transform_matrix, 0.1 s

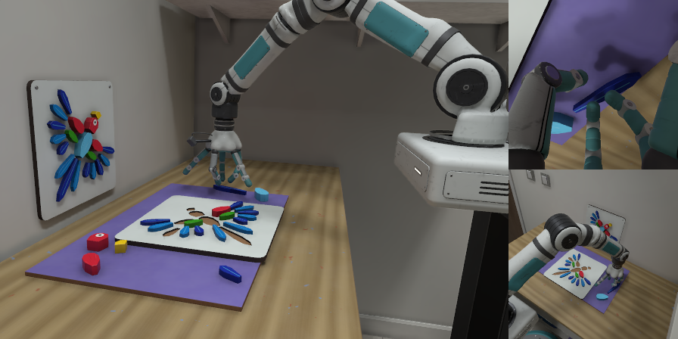R 620 -261 56, 0 1 -100, -30 -96 0, 31, tips 0 -23 146, 111 -36 131, 13 19 146, -14 19 146, -108 -35 133. Base. Camera 335 817 350, 17 -96 -23, -98 -18 5
matrix: 0.955 -0.295 -0.004 0.620 -0.295 -0.955 0.005 -0.261 -0.006 -0.004 -1.000 0.056; gripper: 0.031; thumb: 0.000 -0.023 0.146; index: 0.111 -0.036 0.131; middle: 0.013 0.019 0.146; ring: -0.014 0.019 0.146; little: -0.108 -0.035 0.133
base: 0.000 0.000 0.000

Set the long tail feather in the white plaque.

matrix: 0.969 -0.247 -0.003 0.629 -0.247 -0.969 0.003 -0.295 -0.004 -0.002 -1.000 0.046; gripper: 0.030; index: 0.113 -0.036 0.129; middle: 0.013 0.018 0.146; ring: -0.014 0.019 0.147; little: -0.111 -0.036 0.130
